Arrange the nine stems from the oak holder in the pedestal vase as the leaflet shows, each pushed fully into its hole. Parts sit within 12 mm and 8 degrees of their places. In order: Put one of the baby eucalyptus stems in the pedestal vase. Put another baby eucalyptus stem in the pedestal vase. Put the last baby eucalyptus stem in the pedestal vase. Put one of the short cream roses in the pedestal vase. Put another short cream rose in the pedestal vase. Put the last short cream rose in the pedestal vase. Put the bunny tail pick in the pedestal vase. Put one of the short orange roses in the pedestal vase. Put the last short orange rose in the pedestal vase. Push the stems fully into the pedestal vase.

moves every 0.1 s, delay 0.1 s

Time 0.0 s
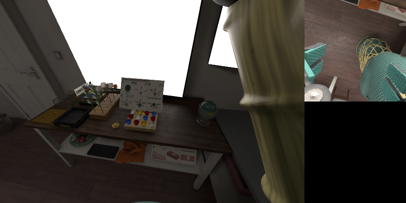C533 R411518287500600500598500483112e530477300

hold
Re501495494
Re503488484
Re504484478
Re504484476
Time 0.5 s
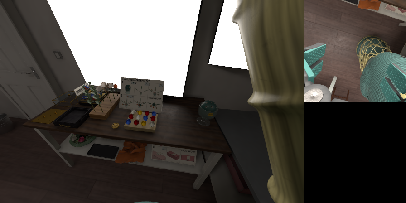C533 R411518287500600500598500483112e530474297

Re503485476
Re502490483
hold
hold
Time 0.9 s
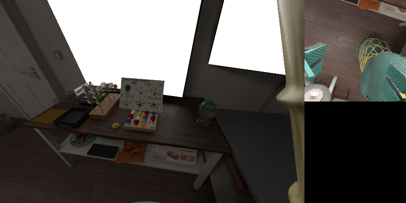C533 R411518287500600500598500483112e531468288

hold
B500500502
B500500507
B500500514
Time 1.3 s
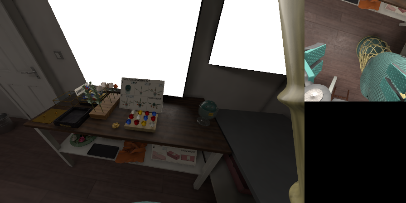C533 R411518287500600500598500483112e531468287

B500500521
R499500499 B500500528
B500500534
B500500540
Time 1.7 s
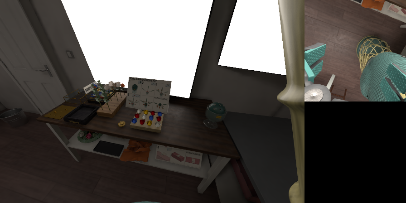C533 R411518287500600500598500483112e532468287

B500500547
B500500553
B500500558
B500500562
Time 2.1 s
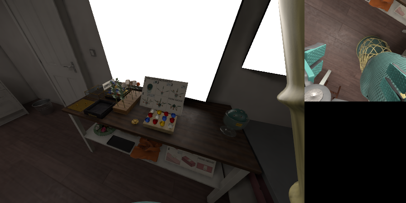C533 R411518287500600500598500483112e533468286

B500500567
R499500499 B500500571
B500500574
B500500577
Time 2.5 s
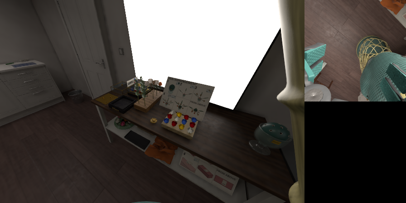C533 R411518287500600500598500483112e533468286

B500500580
B500500581
B500500582
B500500583
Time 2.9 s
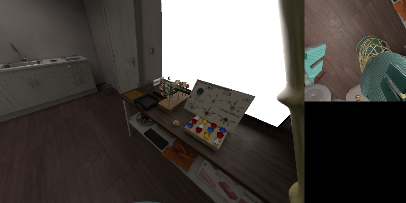C533 R411518287500600500598500483112e533468286

B500500583
B500500582
B500500581
B500500580
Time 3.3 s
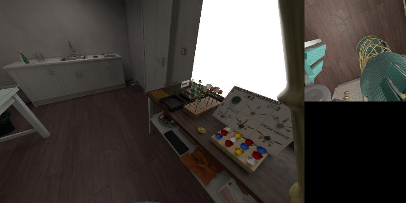C533 R411518287500600500598500483112e533468286

B500500577
B500500574
B500500571
B500500567
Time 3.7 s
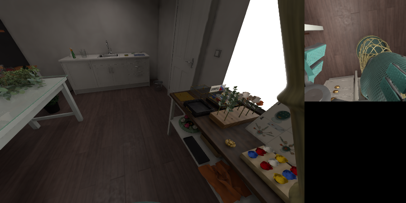C533 R411518287500600500598500483112e533468286

B500500562
B500500557
R501500500 B500500552
B500500547
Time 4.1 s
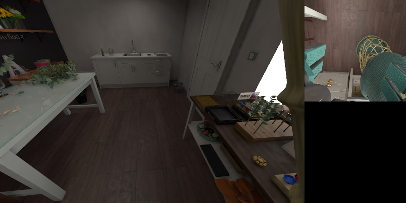C533 R411518287500600500598500483112e532468286

B500500541
B500500534
B500500527
B500500521
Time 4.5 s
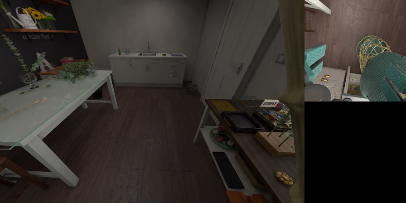C533 R411518287500600500598500483112e532468287

R501500501 B500500514
B500500507
B502500502
B508500500
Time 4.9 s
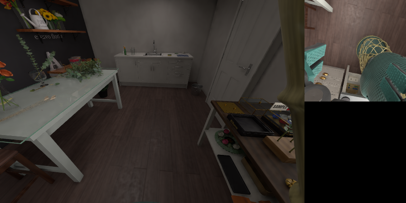C533 R411518287500600500598500483112e531468287

B516500499
B525500500
B533500500
B539500500
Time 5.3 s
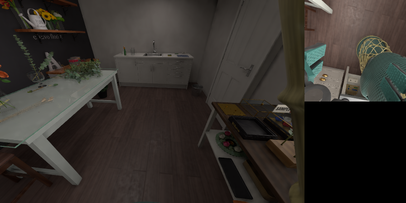C533 R411518287500600500598500483112e531468286

B546500500
B552500500
B558500501
B562500501
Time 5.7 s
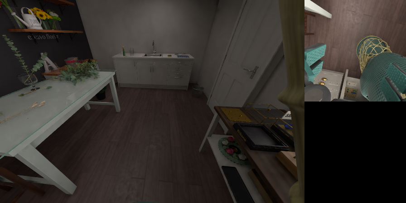C533 R411518287500600500598500483112e531468284

B565500500
B568500500
B570500501
B570500501
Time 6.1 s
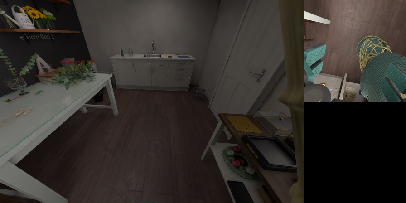C533 R411518287500600500598500483112e531468284

B569500501
B567500501
B565500501
B562500500
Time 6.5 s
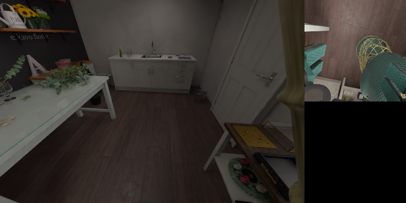C533 R411518287500600500598500483112e531468284

B557500500
B551500501
B545500501
B538500500
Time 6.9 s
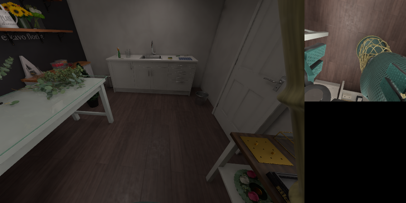C534 R411518287500600500598500483112e531468285

B531500500
B524500500
B515500500
B507500500
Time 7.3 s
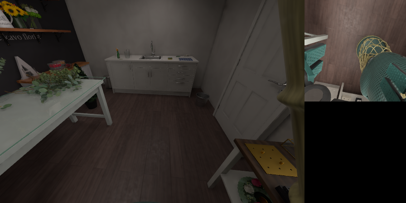C534 R411518287500600500598500483112e531468286

B502500498
B500500493
B499500486
B499500480
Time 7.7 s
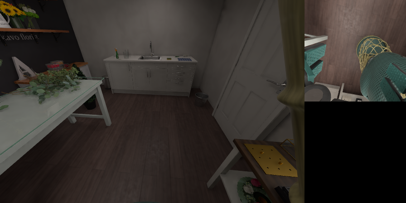C533 R411518287500600500598500483112e531468288

B499500475
R500499500 B500500469
B500500463
R501500501 B500500458
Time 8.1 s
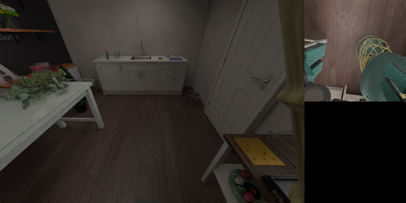C533 R411518287500600500598500483112e530468288

B500500453
B500500448
B500500443
B500500438
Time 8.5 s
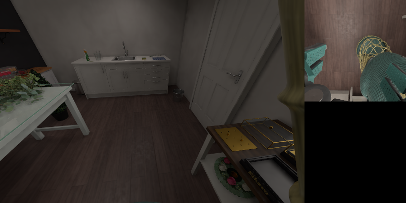C533 R411518287500600500598500483112e530468288

B500500434
R501500500 B500500431
B500500428
B500500425
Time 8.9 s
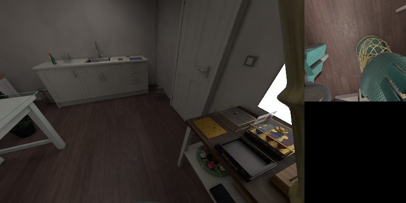C533 R411518287500600500598500483112e530468289

R500499500 B500500422
B500500420
R500500500 B500500418
B500500417
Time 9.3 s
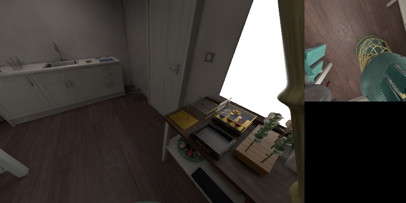C533 R411518288500600500598500483112e529468289

B500500417
B500500416
B500500416
B500500416
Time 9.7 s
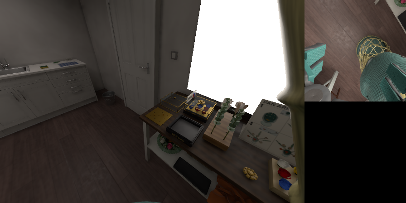C533 R411518288500600500598500483112e529469289

B500500417
B500500418
B500500420
B500500423
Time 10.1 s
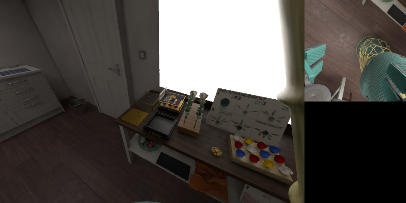C533 R411518288500600500598500483112e529469289

B500500426
B500500428
B500500431
B500500435
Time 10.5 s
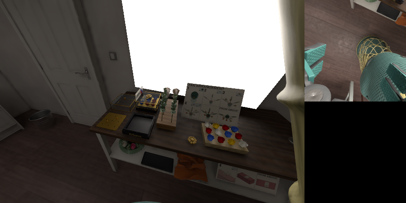C533 R411518288500600500598500483112e530469289

B500500439
B500500444
B500499449
R499500499 B500499453
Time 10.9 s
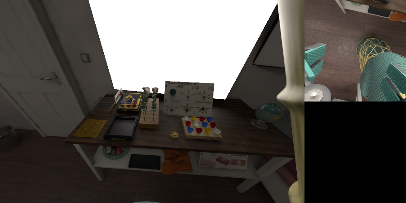C533 R411518288500600500598500483112e530469288

B500499458
B500499464
B500499470
B500499476
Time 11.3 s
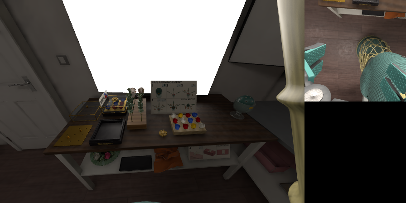C533 R411518287500600500598500483112e530468288

B500499481
B500499487
R499500499 B500499493
hold
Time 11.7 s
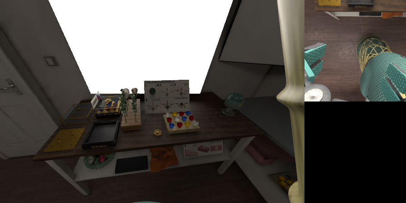C533 R411518287500600500598500483112e531468288

hold
hold
hold
R507500507501499500460e507506513 B500500500
R515500516502498501460e515512524
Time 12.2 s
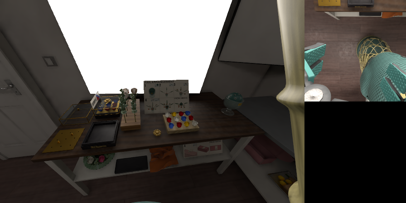C533 R411518287500600500598500483112e531468288

R522505527504496502460e525510523
R527512533507494503460
R528519534510492504460
R529524535512490504466
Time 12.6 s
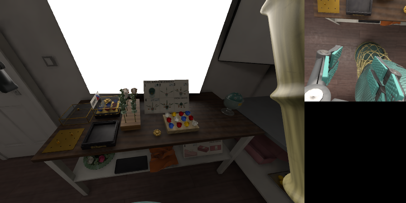C533 R420521297497600506599504489060e542473297

R529528537513489504500
R527530536514489505500e542508510
R526532534514489505500e541504501
R526533532513489505500e540505501
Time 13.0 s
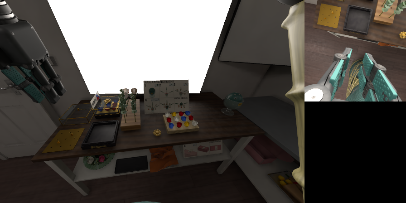C534 R433533313487596524599511506026e560476303

R526534532513489504500e539510506
R526535533513489504500e538514509
R526535532512489504500
R526535530512489504500
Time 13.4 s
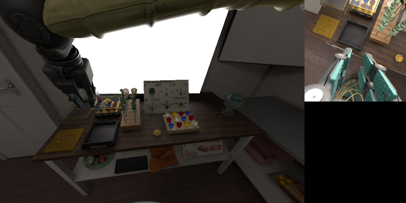C533 R444548328476589540596515526026e577481305

R526536530512490504500
R525536530511490504500
R525537529511490503500
R526537529511490503500
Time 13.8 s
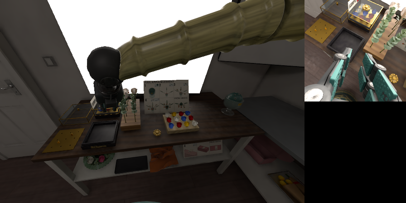C533 R456564341463579549589514544026e594491310

R526537529511490503500
R525538530511490503500e536540514
R524539530511490503500e536546515
R524539530510491502500e536549514
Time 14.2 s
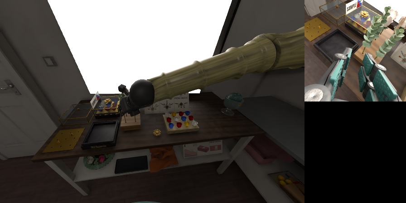C533 R467581354452568555580509559026e609505315

R523539529510491502500
R521540530510491502500
R519541530509492502500e529555508
R516541530508493502500e525557508
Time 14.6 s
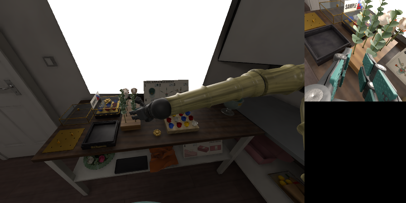C533 R477599366442558557570501571026e624527320

R512539528506495502500
R508536525505496502500
R502528519
R500520515501499500500
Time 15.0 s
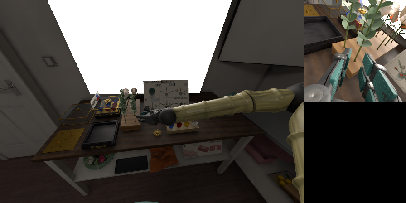C533 R483616378435551556564496577026e632548323

R499510508
hold
R500499500
hold
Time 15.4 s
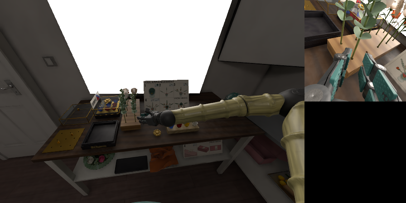C533 R483621382434551556563495578026e632553325

R499501501
R493504505e495510506
R486508510e488515512
R480514515500501500500e481514517
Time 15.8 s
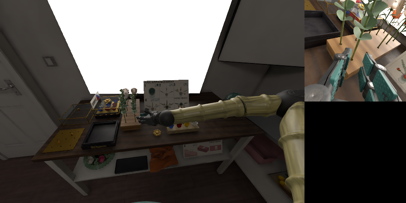C533 R481623383434551556563495578026e631554326

R476515517
R477515516
R481513514
R487510511
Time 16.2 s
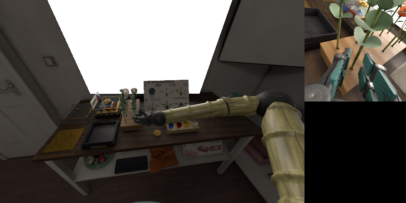C533 R472629391435551557563495577026e621560334

R492507507
R496503503
hold
R500499500
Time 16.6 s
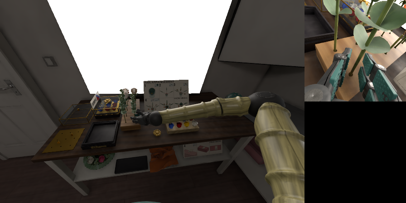C533 R468632393435551557563495577026e617562337

R500499500500500501474
hold
R500500500500500500500
hold
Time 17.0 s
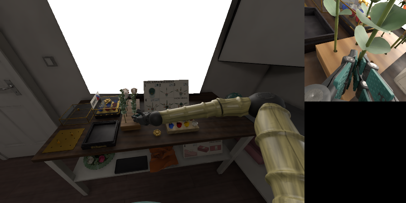C533 R468632393434550557563496577004e617563337

hold
hold
R500490499e502493498
R500479499e502482496
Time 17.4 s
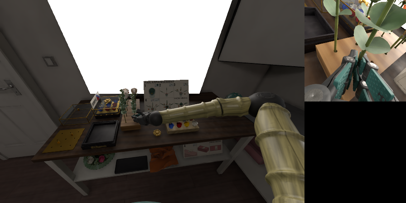C533 R468632393434550556563496577004e617563337

R500471498e500473495
R501471498e500472494
R505477499e504476492
R511482502499502499500e506480491
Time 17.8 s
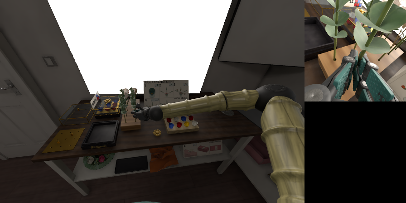C533 R469620393435550557564495577004e617553335

R521484506498503499500
R531484509498505499500
R540483511498506499500
R546482513497507498500e523470473
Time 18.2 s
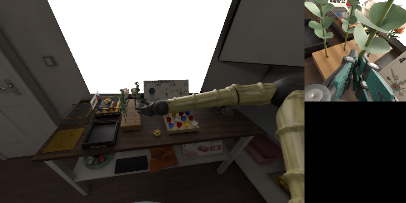C533 R480612395439552559568496573004e622543329

R549482515497508497500e521470472
R550482515497508497500e518469471
R550483515497508498500
R550483515497508498500
